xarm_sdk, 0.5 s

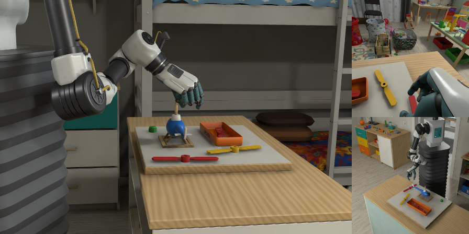R 329 -414 180, 47 -6 -88, -14 -99 -1, 19, tips 15 23 124, 16 71 125, 6 43 74, -10 40 66, -21 39 60. Base. Camera -952 -856 419, 92 35 -20, 36 -93 2
arm.set_servo_cartesian([329.5, -414.1, 180.3, -179.6, -28.2, -8.0])
arm.set_gripper_position(165)
arm.move_thumb(14.6, 23.4, 123.8)
arm.move_index(15.5, 70.7, 125.2)
arm.move_middle(6.1, 43.5, 74.2)
arm.move_ring(-9.9, 40.1, 66.0)
arm.move_little(-21.1, 38.6, 59.8)
base.move(0.0, 0.0, 0.0)

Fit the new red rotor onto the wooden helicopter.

arm.set_servo_cartesian([281.1, -418.8, 89.9, -179.8, -27.1, -28.5])
arm.set_gripper_position(166)
arm.move_thumb(14.6, 23.4, 124.8)
arm.move_index(15.5, 69.8, 125.2)
arm.move_middle(6.0, 43.6, 74.5)
arm.move_ring(-10.0, 40.2, 65.9)
arm.move_little(-20.8, 38.6, 59.8)
base.move(0.1, -0.1, 0.0)
